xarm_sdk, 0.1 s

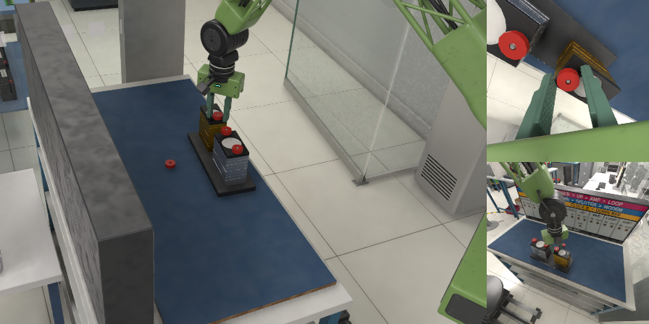R 872 -52 133, 0 0 -100, 96 28 0, 34. Base. Camera 181 993 973, 39 -68 -62, -83 -56 9
arm.set_servo_cartesian([871.7, -52.5, 133.4, 179.8, -0.1, 106.1])
arm.set_gripper_position(277)
base.move(0.0, 0.0, 0.0)

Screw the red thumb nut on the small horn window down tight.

arm.set_servo_cartesian([871.7, -52.5, 133.3, 179.8, -0.1, 126.1])
arm.set_gripper_position(272)
base.move(0.1, -0.1, 0.0)
